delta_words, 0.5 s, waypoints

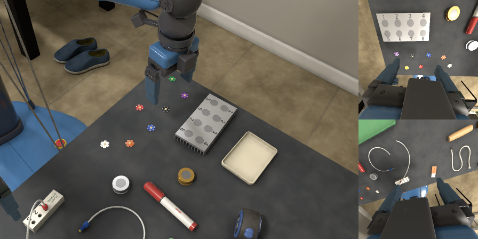R -225 490 168, 0 100 0, -71 0 -71, 94. L 37 559 532, 0 100 0, -71 0 -71, 94. Camera 678, 8 78 62, 99 -10 0

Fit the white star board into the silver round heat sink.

R down 33 L down 33
